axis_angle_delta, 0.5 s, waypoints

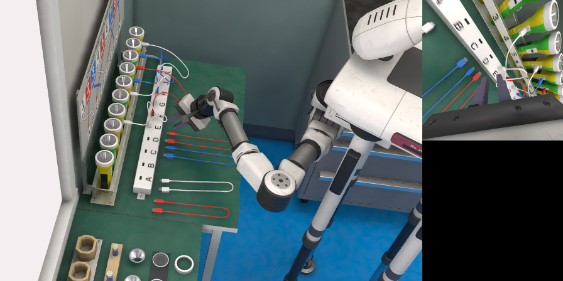R 674 190 894, 60 14 -79, 79 4 61, 19. Base. Camera 24 1297 2285, 28 -60 -75, -84 -53 12

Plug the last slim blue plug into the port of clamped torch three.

position: -2.9 0.0 -2.3; rotation: 0.64 0.26 -0.72 54.7
base: 0.0 0.0 0.0
